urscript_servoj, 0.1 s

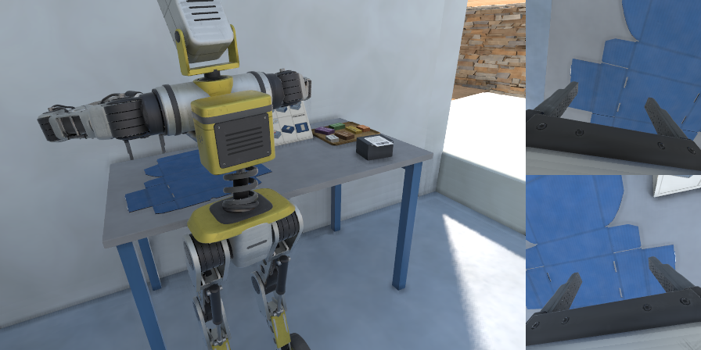R joints 75 44 -78 101 74 -81 57, 490 -164 151, 20 12 -97, -1 -99 -12, 110. L joints 81 39 -83 97 79 -89 57, 479 158 160, 8 0 -100, -2 -100 0, 110. Torso joints 443. Base. Camera -783 276 575, 82 -39 -42, -46 -88 -8
servoj([1.3012, 0.7706, -1.3580, 1.7703, 1.2862, -1.4166, 0.9998]) # right
rq_move(0) # right
servoj([1.4144, 0.6753, -1.4547, 1.6980, 1.3829, -1.5553, 0.9904]) # left
rq_move(0) # left
set_torso([0.443])
set_base([0.000, 0.000, 0.0000])

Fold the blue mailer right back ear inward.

servoj([1.3556, 0.7614, -1.4036, 1.7603, 1.3345, -1.4948, 1.0069]) # right
set_base([0.000, 0.000, -0.0001])
